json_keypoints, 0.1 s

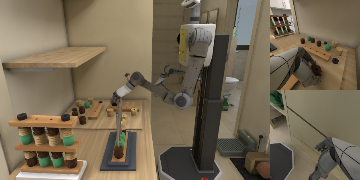R 223 -247 842, -38 0 -93, 93 2 -38, 104, tips 9 -10 133, 25 112 135, 7 113 135, -11 113 131. L 612 168 925, 41 -35 -84, -61 -79 3, 21, tips 14 -25 134, 16 -77 136, 7 -47 80, -11 -43 71. Base. Camera 446 1361 1400, 2 -95 -31, -100 -2 -1
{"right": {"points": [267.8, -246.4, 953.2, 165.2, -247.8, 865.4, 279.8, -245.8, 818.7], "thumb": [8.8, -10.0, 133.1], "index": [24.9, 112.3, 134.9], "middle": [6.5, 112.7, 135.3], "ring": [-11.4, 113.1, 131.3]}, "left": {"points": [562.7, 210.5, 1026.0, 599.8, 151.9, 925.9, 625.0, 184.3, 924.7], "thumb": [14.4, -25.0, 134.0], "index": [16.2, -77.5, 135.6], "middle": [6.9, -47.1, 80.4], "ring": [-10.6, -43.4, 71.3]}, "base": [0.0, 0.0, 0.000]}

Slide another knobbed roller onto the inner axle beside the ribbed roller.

{"right": {"points": [267.9, -246.3, 953.1, 165.4, -247.9, 865.3, 279.9, -246.0, 818.7], "index": [24.9, 112.2, 134.9], "middle": [6.5, 112.7, 135.4], "ring": [-11.4, 113.0, 131.4]}, "left": {"points": [562.7, 210.6, 1026.0, 604.9, 158.6, 925.7, 619.9, 177.9, 925.0], "thumb": [15.3, -30.6, 133.5], "index": [16.2, -69.7, 135.6], "middle": [6.9, -46.5, 80.6], "ring": [-10.6, -44.0, 71.0]}, "base": [0.0, 0.1, 0.000]}
